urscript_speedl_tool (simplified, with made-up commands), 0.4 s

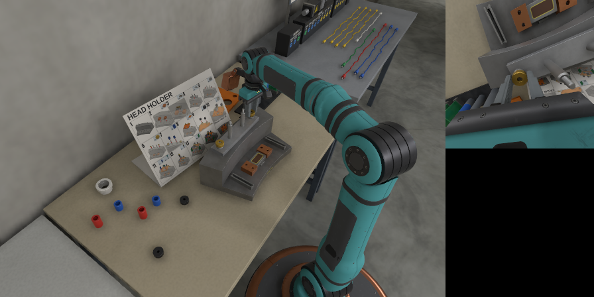R 117 785 965, 0 100 0, -71 0 -70, 30. Base. Camera 949, 0 72 70, 100 -1 0

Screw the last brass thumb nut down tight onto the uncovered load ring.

speedl(in_tool([0.000, 0.000, 0.001, 0.00, 0.00, 2.06]), a=5)
rq_move(252)
set_base([0.000, 0.000, 0.000])
